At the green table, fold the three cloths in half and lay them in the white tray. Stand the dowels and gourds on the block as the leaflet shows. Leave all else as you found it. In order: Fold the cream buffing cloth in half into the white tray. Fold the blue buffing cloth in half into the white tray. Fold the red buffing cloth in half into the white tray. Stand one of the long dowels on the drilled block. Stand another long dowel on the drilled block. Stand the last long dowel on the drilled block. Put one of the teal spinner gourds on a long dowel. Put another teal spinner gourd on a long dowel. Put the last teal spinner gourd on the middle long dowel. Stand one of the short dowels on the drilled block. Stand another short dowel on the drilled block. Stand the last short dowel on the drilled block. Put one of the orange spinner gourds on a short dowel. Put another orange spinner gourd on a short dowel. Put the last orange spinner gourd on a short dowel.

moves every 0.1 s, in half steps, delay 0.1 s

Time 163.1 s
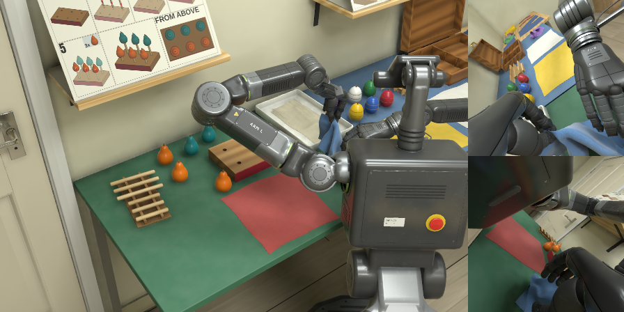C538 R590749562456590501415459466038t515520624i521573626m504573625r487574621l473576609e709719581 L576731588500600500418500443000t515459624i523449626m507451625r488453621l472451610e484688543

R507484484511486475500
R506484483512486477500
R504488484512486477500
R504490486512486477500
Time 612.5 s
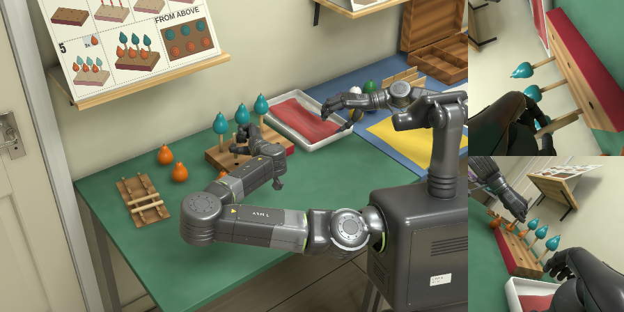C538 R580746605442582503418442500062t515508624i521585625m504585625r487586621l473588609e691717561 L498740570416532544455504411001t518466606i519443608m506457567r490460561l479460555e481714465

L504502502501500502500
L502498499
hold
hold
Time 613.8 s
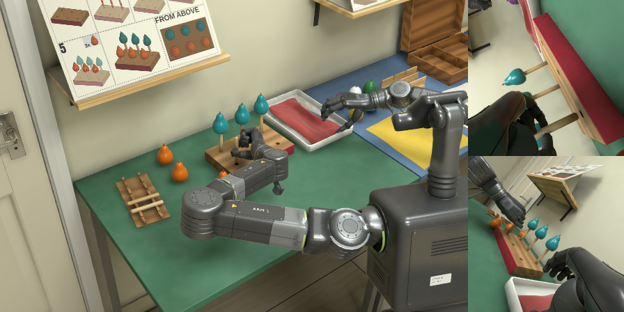C538 R580746604442582503418442500062t515508624i521585625m504585625r487586621l473588609e691717561 L499745571415530544454500411001t518466606i519443608m506457567r490460561l479460555e481714468

hold
hold
hold
hold
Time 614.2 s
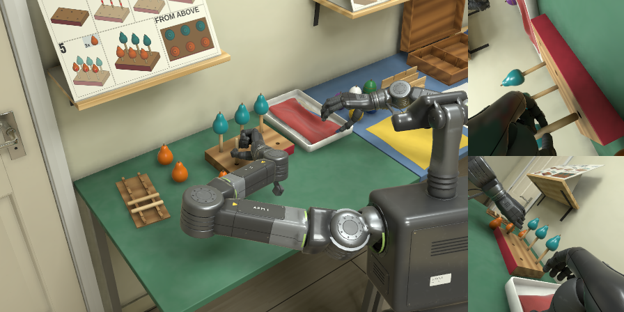C538 R580746605442582503418442500062t515508624i521585625m504585625r487586621l473588609e691717562 L499745571415530543454500411001t518466606i519443608m506457567r490460561l479460555e481712469

L502500496
hold
L502502499
hold
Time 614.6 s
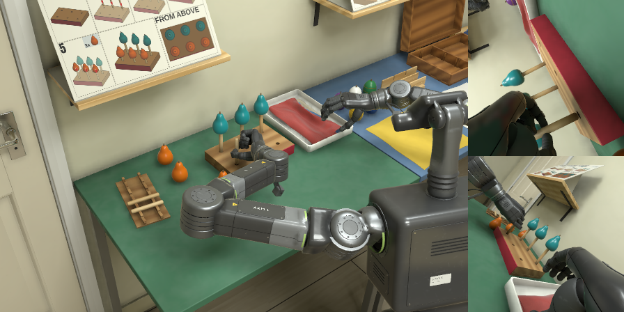C538 R580745604442582503418442500062t515508624i521585625m504585625r487586621l473588609e691717562 L499746571415530544454500411001t518466606i519443608m506457567r490460561l479460555e481713469

L502500499
L502500499
L502502499
L502502499
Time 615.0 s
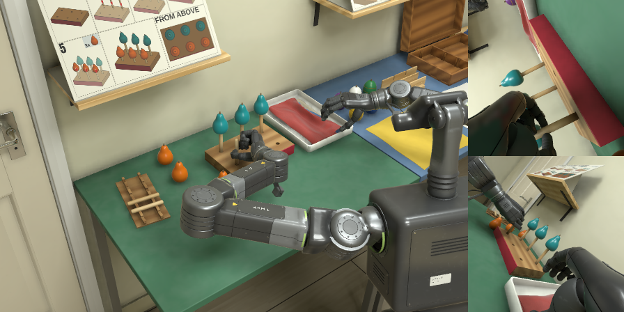C538 R580745604442582503418442500062t515508624i521585625m504585625r487586621l473588609e691717562 L499746571415530543454500411001t518466606i519443608m506457567r490460561l479460555e481713469

hold
L503500498
hold
hold
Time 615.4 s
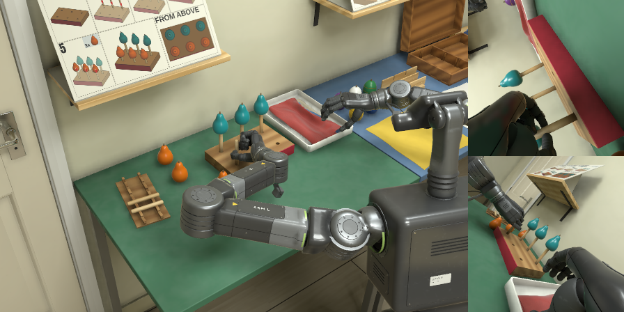C538 R580745604442582503418442500062t515508624i521585625m504585625r487586621l473588609e691717562 L499747571415530544454500411001t518466606i519443608m506457567r490460561l479460555e481713469

hold
L502500499
L502502499
L502506499
L502506499
L502508499e503494510
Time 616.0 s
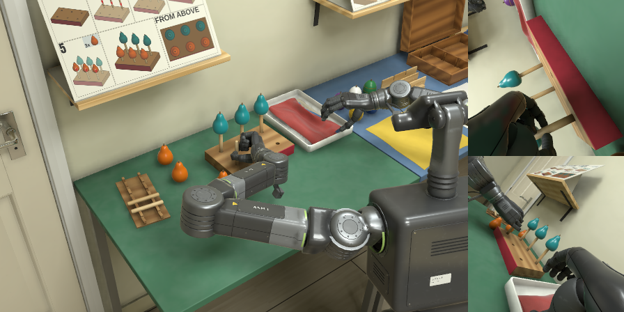C538 R580745604442582503418442500062t515508624i521585625m504585625r487586621l473588609e691717562 L499748571415530544454500411001t518466606i519443608m506457567r490460561l479460555e481713469

L502508499e502486511
L502508499e502490508
L501508497e503504505
L501504497
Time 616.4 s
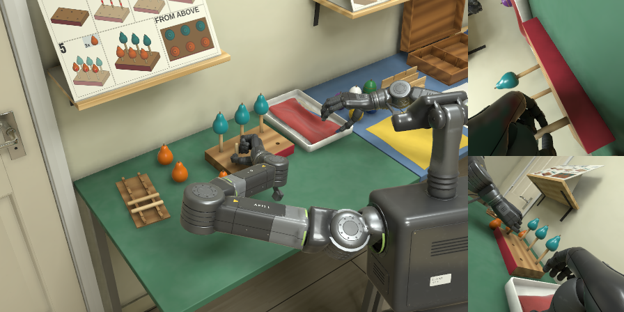C538 R580746604443582503418442500062t515508624i521585625m504585625r487586621l473588609e691717562 L499751571415530544454500411001t518466606i519443608m506457567r490460561l479460555e481712471

L501504497
L502506499
L503502501
L502500499
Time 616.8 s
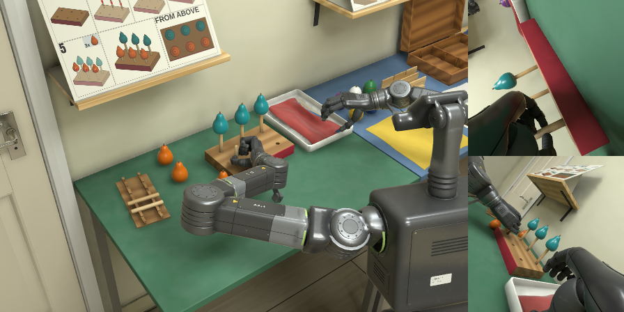C538 R580745604442582504418442500062t515508624i521585625m504585625r487586621l473588609e691717561 L499752571415530544454500411001t518466606i519443608m506457567r490460561l479460555e481712471

hold
hold
hold
Lt499499500m500500501
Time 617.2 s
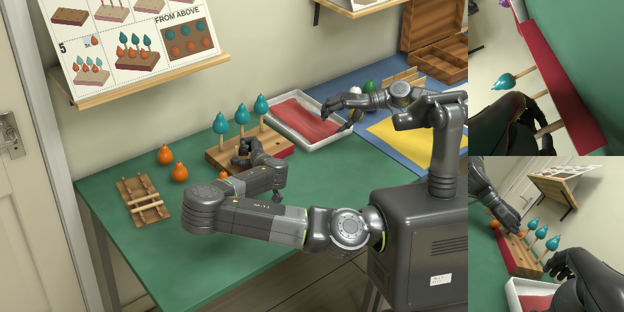C538 R580745604442582503418442500062t515508624i521585625m504585625r487586621l473588609e691717561 L499753571415530544454500411001t518466606i519443608m506457567r490460561l479460555e481712471

Lt499500500i500501500m500500501
Lt500501500i500499500m500500499
Lt501501500i500498500m500500499
Lt501502500i500498500
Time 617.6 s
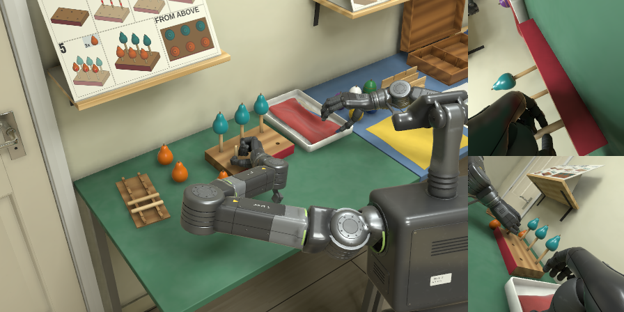C538 R580745604442582503418442500062t515508624i521585625m504585625r487586621l473588609e691717561 L499753571415530543454500411003t517467606i518442609m506457567r490460561l479460555e481712471

Lt500503500i499497500
Lt500506500i499493499m500500501r500500501l500500501
Li499493499m500500504r500500502l500500502
Lt500503500m500500505r500501503l500501504
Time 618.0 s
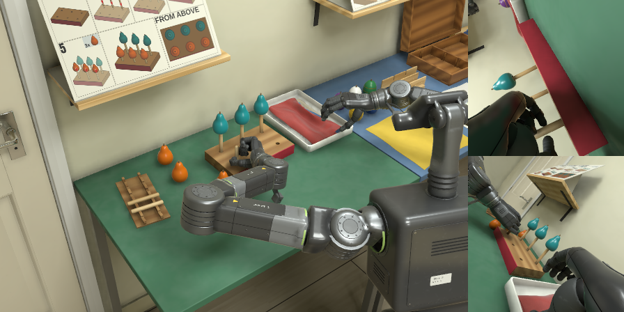C538 R580745604442582503418442500062t515508624i521585625m504585625r487586621l473588609e691717561 L499753571415530543454500411010t518471606i518437608m506457567r490460561l479460555e481712471

Lm500500505r500500502
Lr500500502
Lm500500502r500500502l500500501
Lr500500502
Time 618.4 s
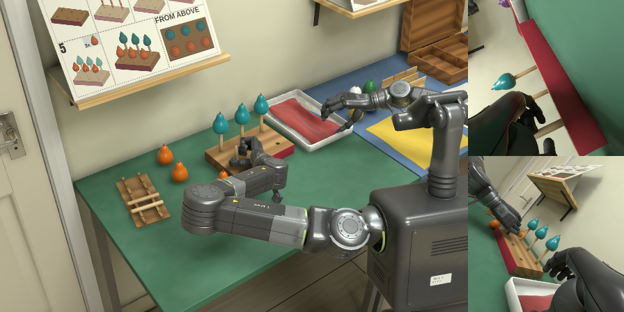C538 R580745604442582503418442500062t515508624i521585625m504585625r487586621l473588609e691717561 L499753571415530543454500411013t518473606i517433608m506457573r490460564l478461559e481712471

hold
Ll501500501
hold
L507492496
L516484491
L524472489
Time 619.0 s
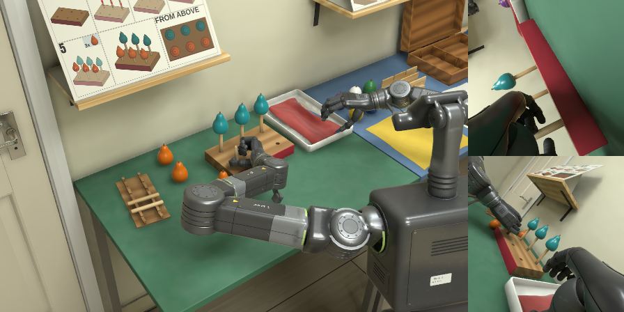C538 R580746604442582503418442500062t515508624i521585625m504585625r487586621l473588609e691717561 L499752571415530543454500411013t518473606i517433608m506457574r490460566l479461560e481712471

L527458487501498497500
L524448489500496493500
L521442488501496490500
L511446487502496487500
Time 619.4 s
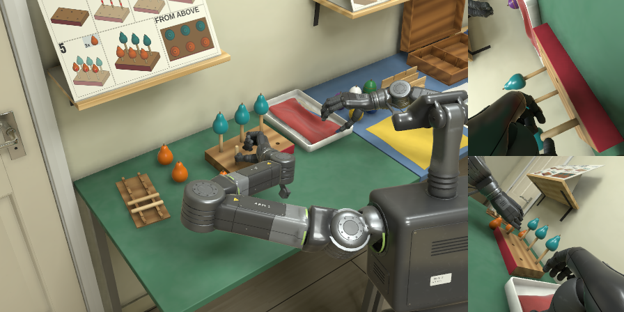C538 R580745604442582503418442500062t515508624i521585625m504585625r487586621l473588609e691717561 L504745569415532543455501411013t518473606i517433608m506457574r490460566l479461560e482710471

L501454481503496482500
L485464474504494479500
L475470468504494479500
L469478470504494479500
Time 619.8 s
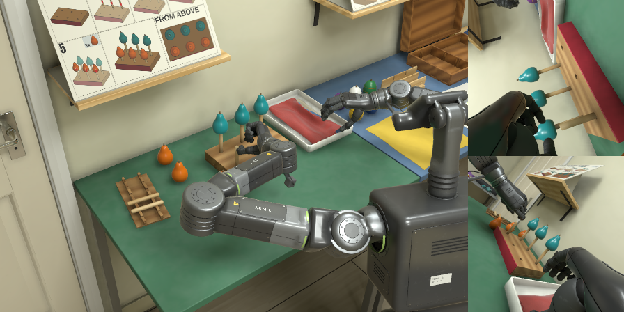C538 R580745604442582503418442500062t515508624i521585625m504585625r487586621l473588609e691717561 L504737565418541541459508409013t518473606i517433608m506457574r490460566l479461560e481709465

L469488474503492477500
L469494479501492478500
L469496479502492480500
L467498480504494479500
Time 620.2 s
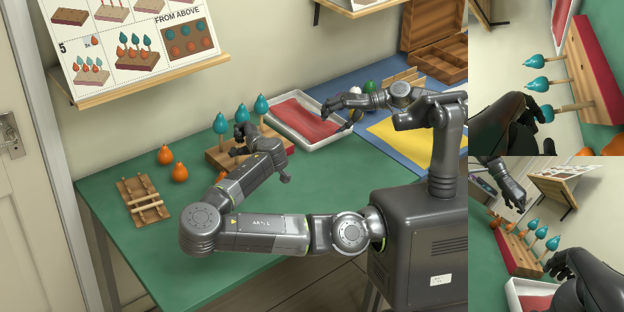C538 R580745604442582503418442500062t515508624i521585625m504585625r487586621l473588609e691717561 L497734560424553538465516408013t518473606i517433608m506457574r490460566l479461560e480714455

L466500478504494479500
L466500478503492477500
L467500480501492478500
L466502481502492480500
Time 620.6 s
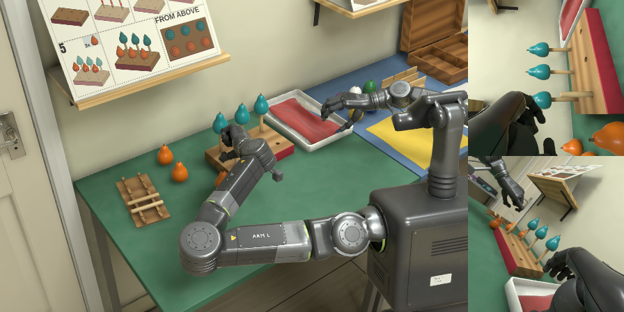C538 R580745604442582503418442500062t515508624i521585625m504585625r487586621l473588609e691717561 L490735555431563536473523407013t518473606i517433608m506457574r490460566l479461560e481721447

L465504479504494479500
L464504477504494479500
L464506477503492477500
L463508480501492478500
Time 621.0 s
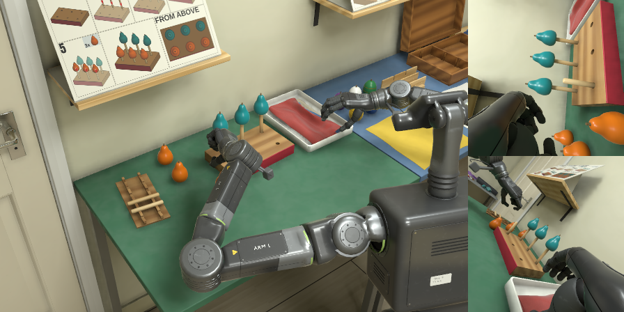C538 R580745604442582503418442500062t515508624i521585625m504585625r487586621l473588609e691717561 L483737551440572534481529406013t518473606i517433608m506457574r490460566l479461560e482727440

L463508480502494480500
L463506480502494480500
L463506480504492479500
L463508480503492477500
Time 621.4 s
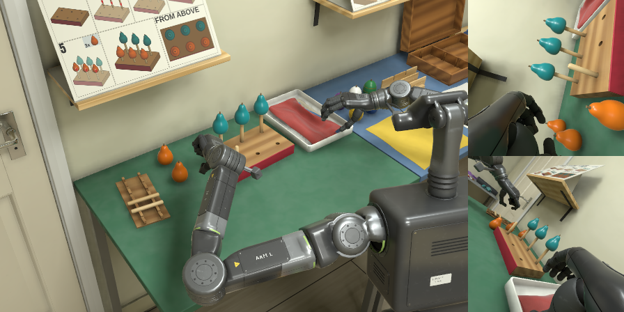C538 R580746604442582503418442500062t515508624i521585625m504585625r487586621l473588609e691717561 L475739547450580532490532406013t518473606i517433608m506457574r490460566l479461560e484733436

L463512480503494477500
L462510478502494480500e507510484
L462510478502492480500
L463510480502492480500
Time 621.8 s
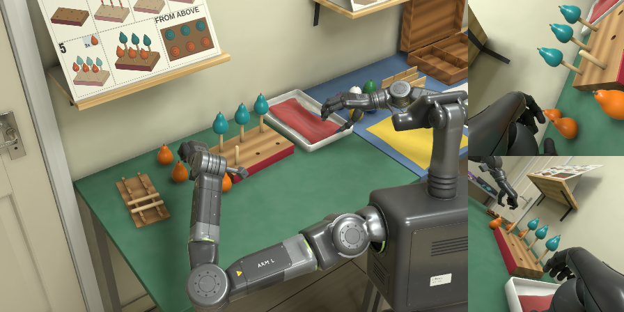C538 R580746604442582503418442500062t515508624i521585625m504585625r487586621l473588609e691717561 L468742543462587532500535406013t518473606i517433608m506457574r490460566l479461560e486736432

L463510480504492479500
L463512480504494479500
L462512478503494477500
L463512480501494478500
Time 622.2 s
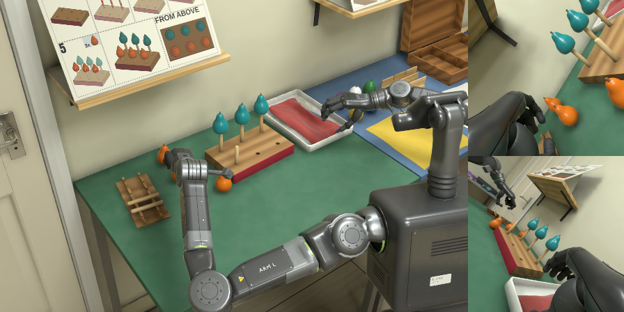C538 R580745604442582504418442500062t515508624i521585625m504585625r487586621l473588609e691717561 L460745539474591533511536407013t518473606i517433608m506457574r490460566l479461560e487739430

L463512480502492480500
L463512480502492480500
L462512478504492479500
L462512478503494477500
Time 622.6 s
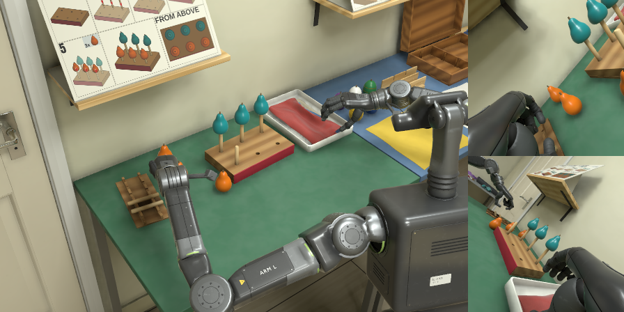C538 R580745604442582503418442500062t515508624i521585625m504585625r487586621l473588609e691717561 L452749535486593533521535409013t518473606i517433608m506457574r490460566l479461560e488741429

L464512477503494477500
L463510480502492480500e497490502
L461510476502492480500
L461512476502494480500
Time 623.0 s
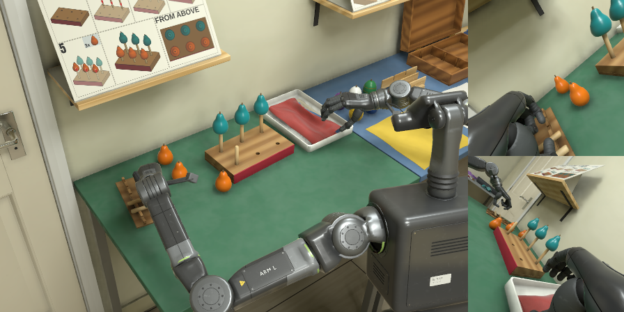C538 R580746604442582503418442500062t515508624i521585625m504585625r487586621l473588609e691717562 L445752531500594535531533411013t518473606i517433608m506457574r490460566l479461560e488741429

L464514477504494479500
L469522483503494482500
L479532487502494487500
L489536493500496493500
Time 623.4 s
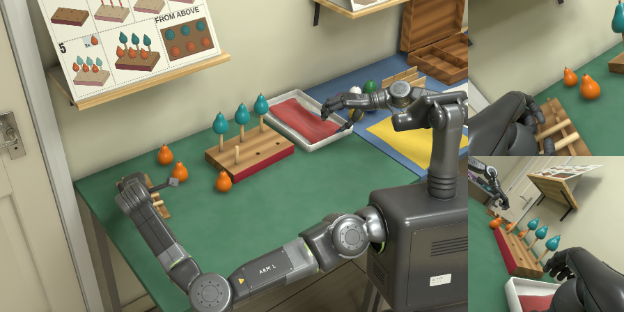C538 R580745604442582504418442500062t515508624i521585625m504585625r487586621l473588609e691717561 L437756527512592537539530413013t518473606i517433608m506457574r490460566l479461560e487741430

L495530496
L499520498
hold
hold
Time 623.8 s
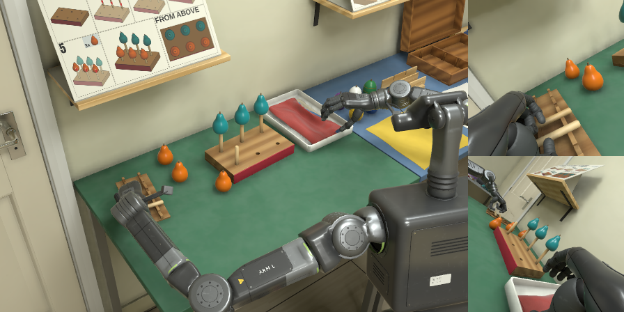C538 R580745604442582503418442500062t515508624i521585625m504585625r487586621l473588609e691717561 L435762526514591538542529414013t518473606i517433608m506457574r490460566l479461560e488742430

L503496498
hold
Lt500498500i500502500
L502498499t500498499i500502499l500500499
L503500501t500498500i500502500l500500499
L503502501t500498499i500502499
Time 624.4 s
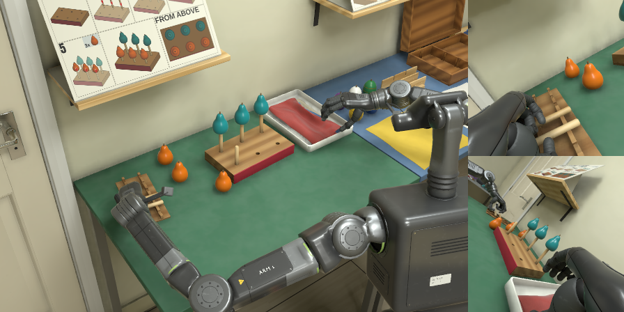C538 R580745604442582503418442500062t515508624i521585625m504585625r487586621l473588609e691717561 L435763526514592538542529414011t518472606i517434608m506457574r490460566l479461560e488742430

L503504501t500499500i500501500l500500501
L503504501500502500500i500501500l501500500
L503506501i500500501l500500501
L502504499
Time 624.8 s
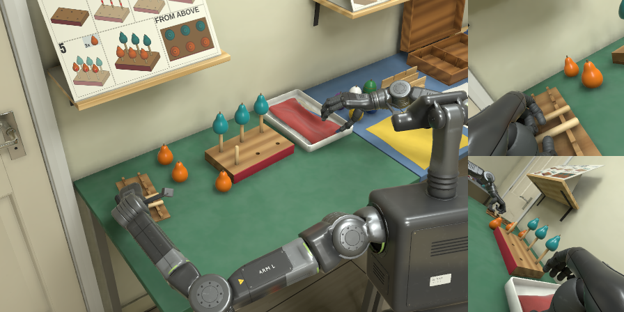C538 R580745604442582503418442500062t515508624i521585625m504585625r487586621l473588609e691717561 L435764527514592538542529414009t518470606i518436607m506457574r490460566l479461560e488742430

L502504499
L502504499
L502506499
L502506499t499501501
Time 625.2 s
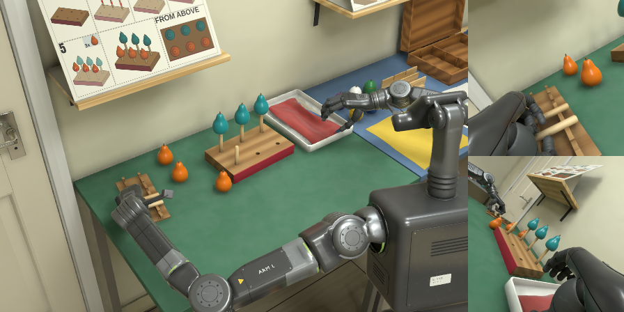C538 R580745604442582503418442500062t515508624i521585625m504585625r487586621l473588609e691717561 L435766527515592537541529414009t518470606i518435608m506457574r490460566l478461560e488743431

hold
L502500496
hold
Lt498501500
hold
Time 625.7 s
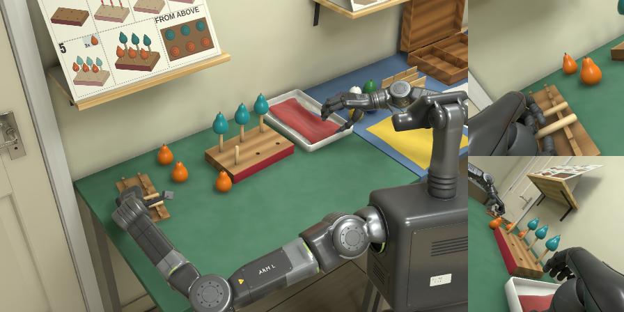C538 R580746604442582503418442500062t515508624i521585625m504585625r487586621l473588609e691717561 L436767527514592537541529414009t518470606i518435608m506457574r490460566l478461560e488743431

hold
Lt499496500i501505500
L501500497
Li500505500
L502500499t499497500i500505500
Li500505500
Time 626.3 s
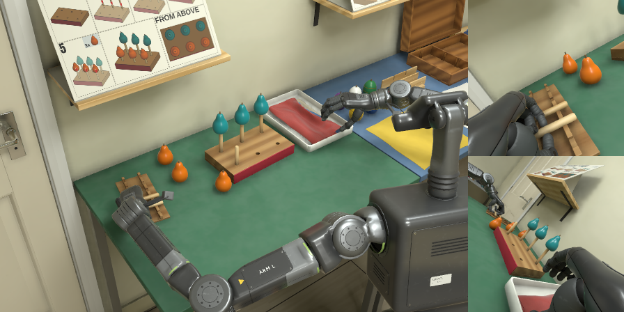C538 R580745604442582503418442500062t515508624i521585625m504585625r487586621l473588609e691717562 L435767527514592537541529414003t519467606i518440608m506457574r490460566l478461560e488743430

Lt499498500i500501500
Lt499501499i500502498l501500499
Lt500499498i501504497m500500497r500500497l501500497
hold
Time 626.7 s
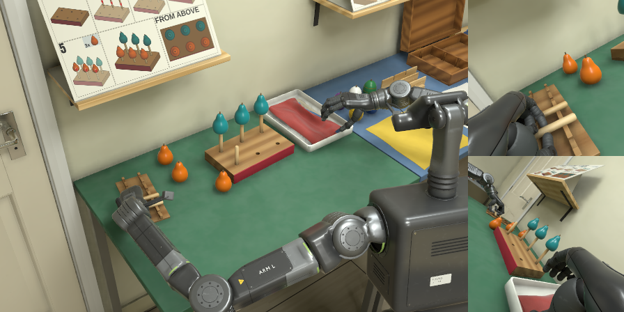C538 R580746604442582503418442500062t515508624i521585625m504585625r487586621l473588609e691717562 L435767527514592537541529414002t518466606i518442608m506457573r490460566l479461560e488743430

Lt500497499m500500497r500500497
Lt499497499i501504499m500500497r500500497l500500497
Lm500500497
Lm500500497r500500497
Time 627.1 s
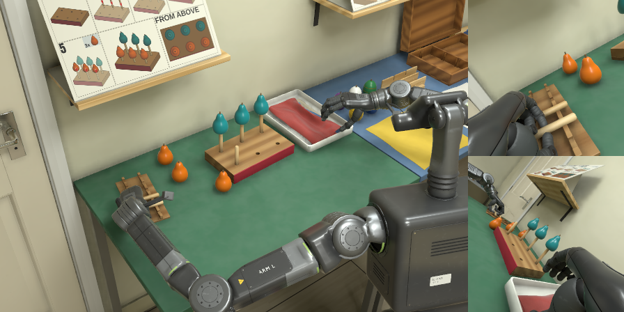C538 R580745604442582503418442500062t515508624i521585625m504585625r487586621l473588609e691717561 L435767527514592537541529414001t519466606i519443608m507457569r490460562l479461556e488743430

Lm500500497r500499497l501499498
hold
hold
Lm500499498r500499499l500499499
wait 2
Li500504498r499499499l500500499
hold
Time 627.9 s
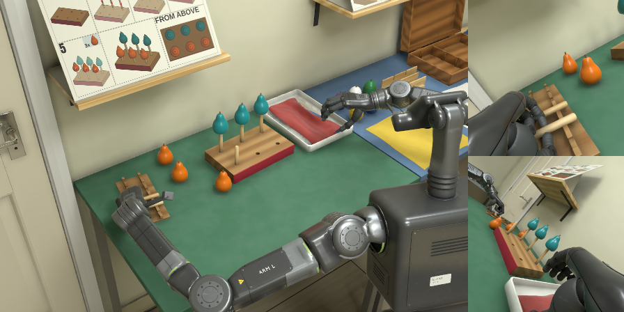C538 R580745604442582503418442500062t515508624i521585625m504585625r487586621l473588609e691717561 L435767527514592537541529414001t519466606i519443608m507456564r490459558l479459553e488743430

hold
hold
hold
L502490499
L502482499
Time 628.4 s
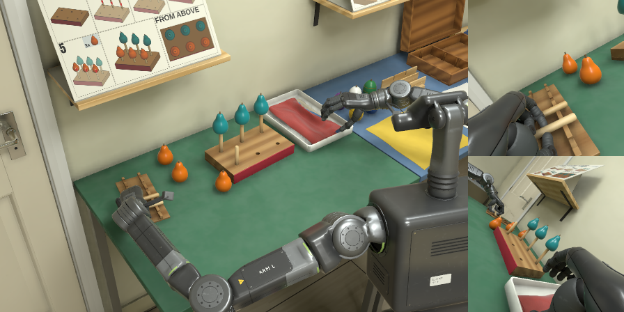C538 R580745604442582503418442500062t515508624i521585625m504585625r487586621l473588609e691717561 L435767527514592537541529414001t519466606i518443608m507456564r490458557l478459552e488743430

L502476499t500498499
L502476499t500499500i500503499m500500501r500500501l500500501
L503476498m500500502r500500502l500500502
L503478498m500500503
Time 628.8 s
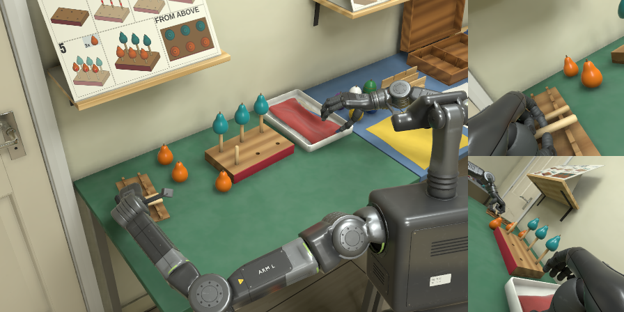C538 R580745604442582503418442500062t515508624i521585625m504585625r487586621l473588609e691717562 L435764527514592537541529414001t518466606i518443608m507456564r490458557l478459552e488742431

L502484499r500500502l501501502
L502492499
hold
hold
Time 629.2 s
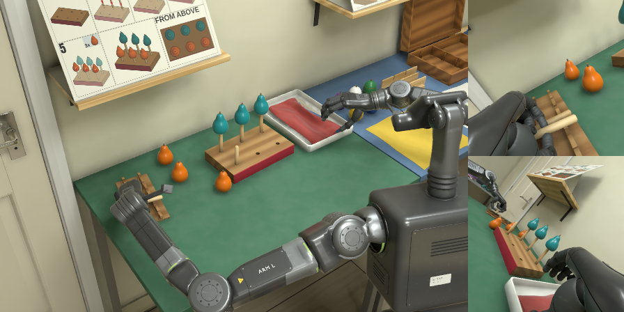C538 R580745604442582503418442500062t515508624i521585625m504585625r487586621l473588609e691717561 L435761527515592538541529414002t518466606i518443608m507456567r490458560l479460555e487742431

L503484498501500502500
L505470497502502503500
L508456498501502506500e496486500
L514450501501504509500
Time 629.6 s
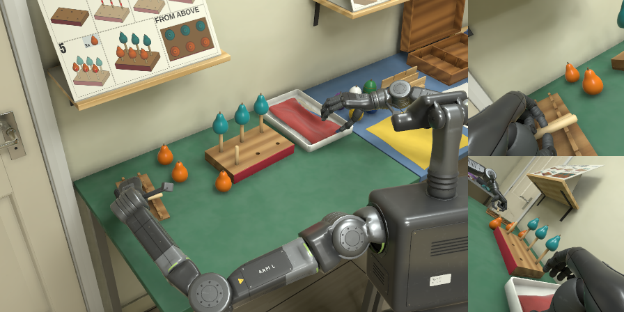C538 R580745604442582503418442500062t515508624i521585625m504585625r487586621l473588609e691717561 L436758527513591538540530414002t518466606i518443608m507456567r490458560l479460555e487742431

L522454506499506514500
L527462507499506519500
L535470512499508519500
L542474517499508519500
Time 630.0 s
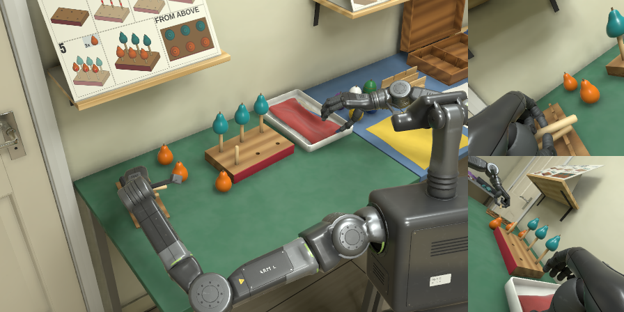C538 R580745604442582503418442500062t515508624i521585625m504585625r487586621l473588609e691717562 L440750528505593537534534412002t518466606i518443608m507456567r490458560l479460555e487740430

L547478521500508521500
L551480524500508521500
L551482524499508519500
L549482525499508519500
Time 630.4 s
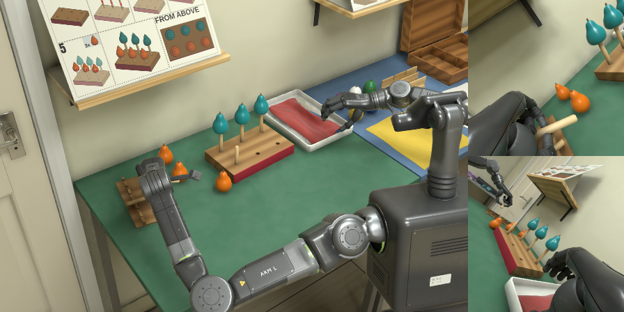C538 R580745604442582503418442500062t515508624i521585625m504585625r487586621l473588609e691717562 L448746533494593537523537410002t518466606i518443608m507456567r490458560l479460555e488741430

L548482523500510521500
L548482523500510521500
L547482521502508520500
L546482520499508519500e496484500
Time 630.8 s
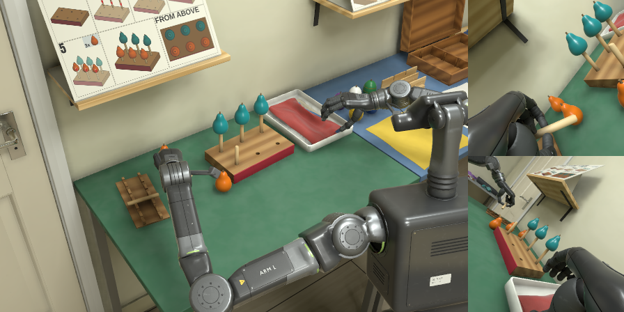C538 R580745604442582503418442500062t515508624i521585625m504585625r487586621l473588609e691717562 L457743538483591537512540409002t518466606i518443608m507456567r490458560l479460555e488741430

L546484520499508519500
L547482521500508521500
L547482521500508521500
L549484520500508521500
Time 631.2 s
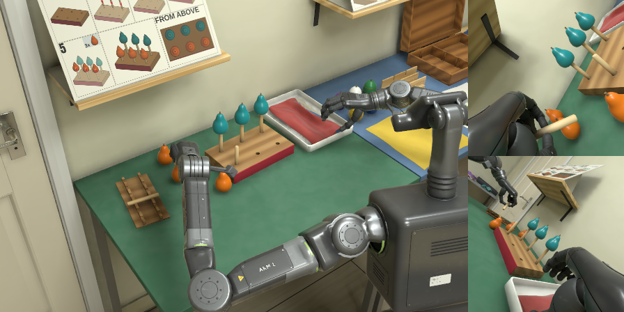C538 R580745604442582503418442500062t515508624i521585625m504585625r487586621l473588609e691717562 L466740543472588539501541409002t518466606i518443608m507456567r490458560l479460555e487738431

L547484521500508521500
L547484521500508521500
L547484521500508521500
L547484521499508519500
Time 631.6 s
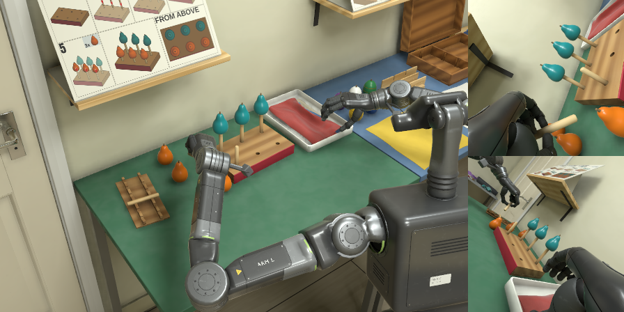C538 R580745604442582504418442500062t515508624i521585625m504585625r487586621l473588609e691717562 L475737547461583540490540409002t518466606i518443608m507456567r490458560l479460555e485735433

L547486521499508519500
L547486521500508521500
L547488521500510521500
L545490522500510521500
